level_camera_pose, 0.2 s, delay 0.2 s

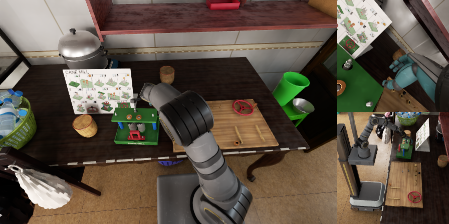R -93 582 532, -2 100 9, -4 -9 100, 37, tips 13 15 104, 18 64 106, 4 64 105. Base. Camera 1544, 0 79 61, 100 0 0
R477645383498600509496491600037t500500500i500500500m500500500 B500500500

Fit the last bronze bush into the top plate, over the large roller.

R503646391498600505481494598036
